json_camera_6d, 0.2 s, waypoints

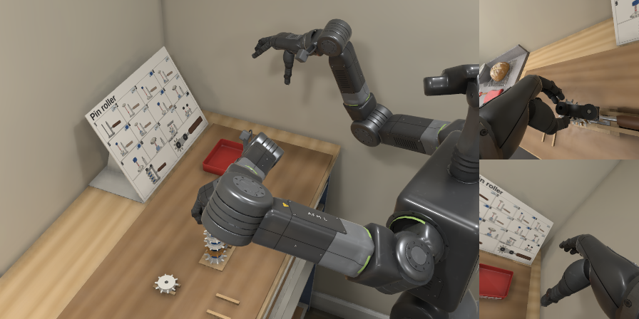R 89 -256 1509, -31 55 77, -72 -67 19, 96, tips 15 -12 123, 21 106 124, 4 106 125, -13 107 122, -28 104 102. L -58 137 1303, -1 77 64, 98 -10 14, 33, tips 15 -23 125, 24 -71 126, 6 -71 125, -10 -40 63, -21 -39 58. Base. Camera 1100, 1 -77 -64
{"right": {"position": [0.089, -0.256, 1.509], "rotation": [-0.621, 0.500, -0.604, -0.720, -0.668, 0.188], "gripper": 0.096, "thumb": [0.015, -0.012, 0.123], "index": [0.021, 0.106, 0.124], "middle": [0.004, 0.106, 0.125], "ring": [-0.013, 0.107, 0.122], "little": [-0.028, 0.104, 0.102]}, "left": {"position": [-0.058, 0.137, 1.303], "rotation": [-0.177, -0.631, 0.756, 0.984, -0.103, 0.145], "gripper": 0.033, "thumb": [0.015, -0.023, 0.125], "index": [0.024, -0.071, 0.126], "middle": [0.006, -0.071, 0.125], "ring": [-0.010, -0.040, 0.063], "little": [-0.021, -0.039, 0.058]}, "base": [0.000, 0.000, 0.000]}

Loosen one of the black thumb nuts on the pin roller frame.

{"right": {"position": [0.089, -0.255, 1.509], "rotation": [-0.621, 0.501, -0.602, -0.720, -0.668, 0.187], "gripper": 0.096, "thumb": [0.015, -0.012, 0.123], "index": [0.021, 0.106, 0.124], "middle": [0.004, 0.106, 0.125], "ring": [-0.013, 0.107, 0.122], "little": [-0.028, 0.104, 0.102]}, "left": {"position": [-0.059, 0.138, 1.302], "rotation": [0.289, -0.609, 0.739, 0.957, 0.194, -0.214], "gripper": 0.034, "thumb": [0.014, -0.022, 0.125], "index": [0.024, -0.071, 0.126], "middle": [0.006, -0.072, 0.125], "ring": [-0.010, -0.040, 0.064], "little": [-0.021, -0.039, 0.058]}, "base": [0.000, 0.000, 0.000]}
